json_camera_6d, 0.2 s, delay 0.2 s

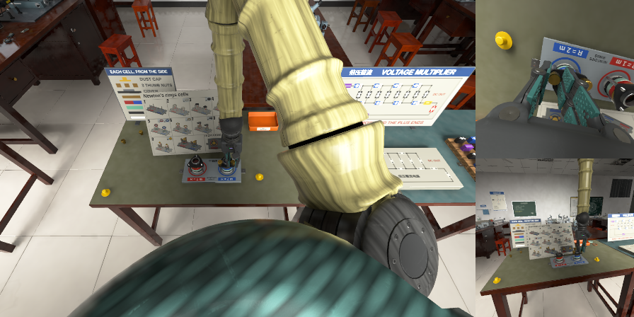R -22 9 924, 1 60 80, -100 -5 4, 23. Base. Head -38 54. Camera 833, 0 -59 -81
{"arm": {"position": [-0.022, 0.009, 0.924], "rotation": [-0.065, 0.801, -0.595, -0.998, -0.048, 0.044], "gripper": 0.023}, "base": [0.000, 0.000, 0.000], "head": [-0.663, 0.937]}

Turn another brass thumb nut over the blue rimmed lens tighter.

{"arm": {"position": [-0.022, 0.006, 0.920], "rotation": [-0.067, 0.801, -0.595, -0.998, -0.050, 0.045], "gripper": 0.034}, "base": [0.000, 0.000, 0.000], "head": [-0.663, 0.936]}
